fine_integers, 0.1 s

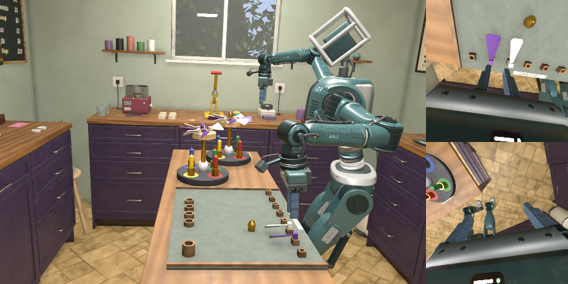R 383 -291 1140, 0 0 -100, 0 -100 0, 110. L 181 692 975, -9 -2 -100, 23 -97 0, 27. Base. Camera 189 1582 1368, 23 -94 -24, -97 -24 4
38263,-29081,113957,-31411,6,-13,11000,18094,69184,97500,31106,3588,-1488,2652,0,0,0

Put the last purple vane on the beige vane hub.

38278,-29082,113938,-31416,7,-9,11000,17081,70575,95400,30959,4674,-1607,2652,-11,22,0
